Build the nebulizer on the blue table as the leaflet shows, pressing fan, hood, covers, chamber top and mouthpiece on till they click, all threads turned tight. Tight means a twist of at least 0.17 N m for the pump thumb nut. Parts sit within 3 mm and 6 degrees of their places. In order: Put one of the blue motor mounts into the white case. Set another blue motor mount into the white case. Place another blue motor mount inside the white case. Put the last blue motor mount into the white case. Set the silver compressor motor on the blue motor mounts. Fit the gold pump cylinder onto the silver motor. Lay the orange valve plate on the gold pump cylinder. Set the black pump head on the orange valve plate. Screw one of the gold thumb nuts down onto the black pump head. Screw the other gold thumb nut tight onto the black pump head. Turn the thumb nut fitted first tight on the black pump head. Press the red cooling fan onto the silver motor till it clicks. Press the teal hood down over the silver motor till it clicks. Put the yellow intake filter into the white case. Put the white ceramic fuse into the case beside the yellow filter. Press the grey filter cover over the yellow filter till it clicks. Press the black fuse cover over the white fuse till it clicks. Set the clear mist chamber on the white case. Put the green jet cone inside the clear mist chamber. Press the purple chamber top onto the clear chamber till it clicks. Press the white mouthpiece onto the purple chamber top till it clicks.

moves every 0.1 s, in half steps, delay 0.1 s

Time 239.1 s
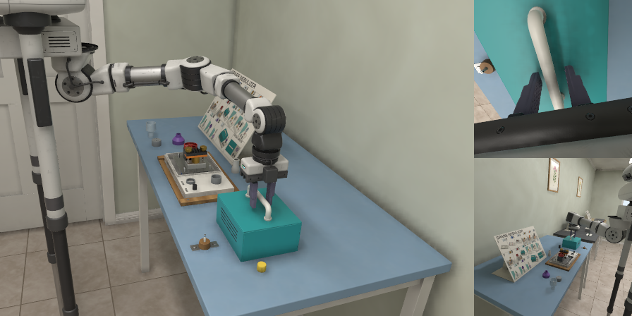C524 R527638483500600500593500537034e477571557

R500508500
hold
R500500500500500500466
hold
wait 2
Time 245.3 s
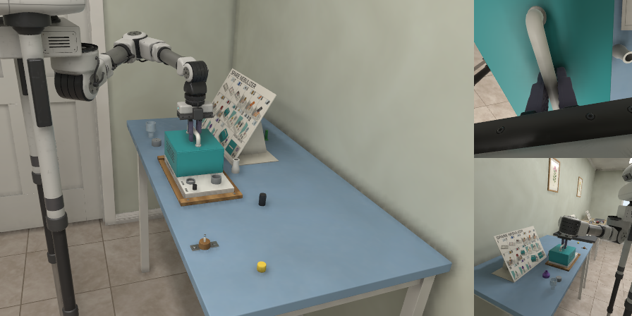C524 R474632576501600500593499536013e412567642

R499492498
hold
R500494500500500500510
R500494500500500500508
hold
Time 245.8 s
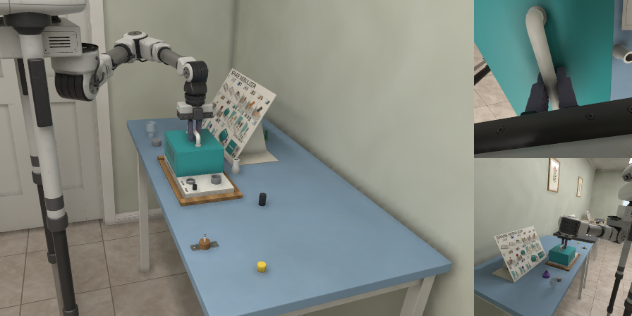C524 R474632576501600500593499536020e412567642

hold
hold
hold
hold
hold
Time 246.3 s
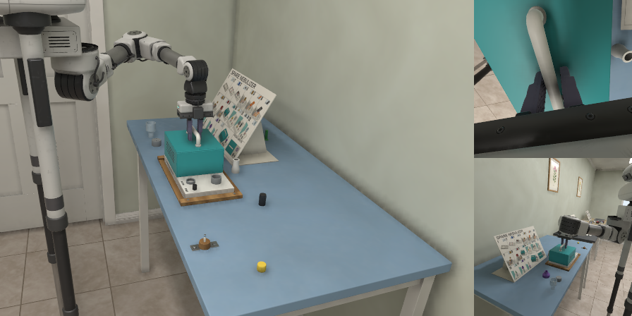C524 R474631576501600500593499536021e412567642

R500486500
R500470500
R500454500
R501444493
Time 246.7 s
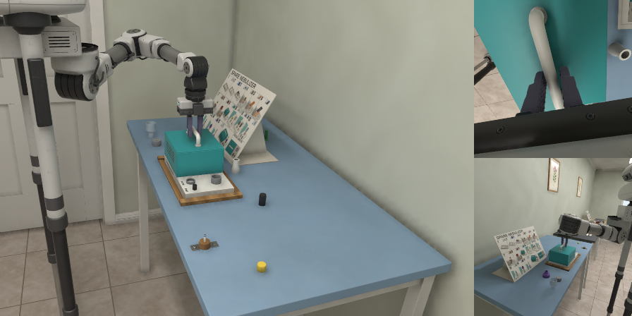C524 R474626576501600500593499536021e411564641

R515446462
R530454426
R540470402
R545482395
